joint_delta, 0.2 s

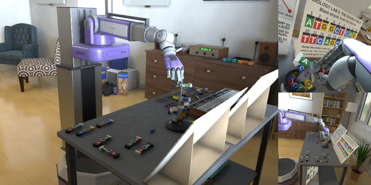R joints 9 87 79 -18 -50 38, 717 -136 220, 10 5 -99, 78 -62 4, 9, tips 15 35 121, 23 59 122, 7 58 123, -8 29 64, -17 31 57. Torso joints 706. Base. Camera 1260 -1090 525, -60 74 -31, 77 63 3

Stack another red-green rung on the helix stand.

R500465502490533516491t500515495i500496499m499488494r500500499l500500501 B500500500
